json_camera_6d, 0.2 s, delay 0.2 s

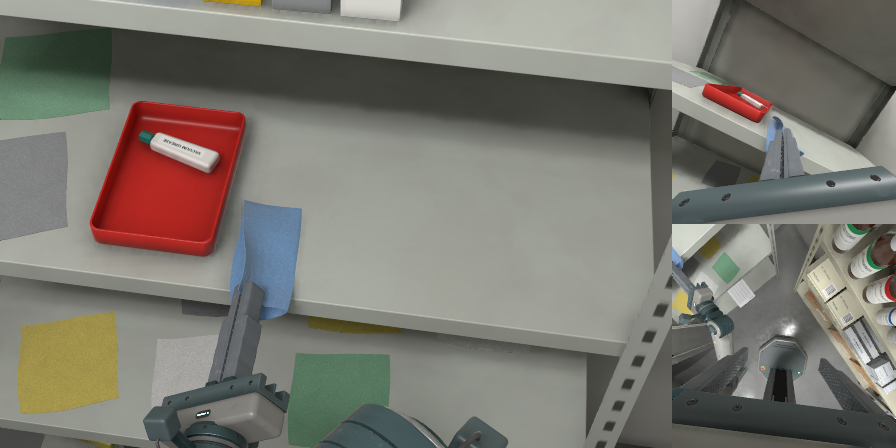R 13 284 698, -1 61 79, 59 64 -49, 128. L -93 78 1169, 14 -78 61, 81 -27 -53, 2. Camera 997, 1 -61 -79
{"right": {"position": [0.013, 0.284, 0.698], "rotation": [0.805, -0.464, 0.371, 0.594, 0.640, -0.488], "gripper": 0.128}, "left": {"position": [-0.093, 0.078, 1.169], "rotation": [-0.576, -0.562, -0.594, 0.806, -0.266, -0.529], "gripper": 0.002}}

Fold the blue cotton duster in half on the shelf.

{"right": {"position": [0.013, 0.284, 0.698], "rotation": [0.805, -0.464, 0.370, 0.594, 0.640, -0.487], "gripper": 0.128}, "left": {"position": [-0.086, 0.075, 1.165], "rotation": [-0.043, -0.615, -0.787, 0.989, 0.083, -0.119], "gripper": 0.000}}
